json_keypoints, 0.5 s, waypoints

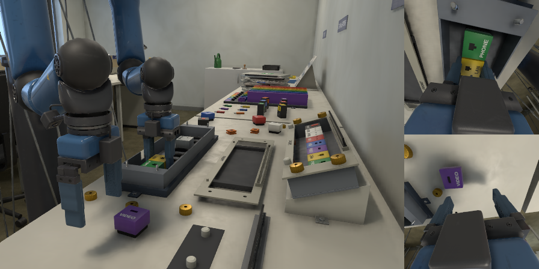R 369 -410 868, 0 0 -100, 0 -100 0, 94. L 354 -121 835, 0 0 -100, -100 0 0, 44. Base. Camera 664 -804 1118, -27 92 -27, 96 28 2
{"right": {"points": [369.1, -409.8, 988.0, 369.3, -352.9, 868.0, 369.3, -466.9, 868.1]}, "left": {"points": [353.8, -121.1, 955.1, 322.5, -120.8, 835.0, 386.1, -121.1, 835.3]}, "base": [0.0, 0.0, 0.000]}

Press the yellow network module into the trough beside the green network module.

{"right": {"points": [369.6, -409.9, 987.3, 369.7, -352.9, 867.2, 369.7, -466.9, 867.3]}, "left": {"points": [353.7, -119.8, 937.4, 326.9, -119.9, 817.4, 380.6, -120.1, 817.4]}, "base": [0.0, 0.1, 0.000]}
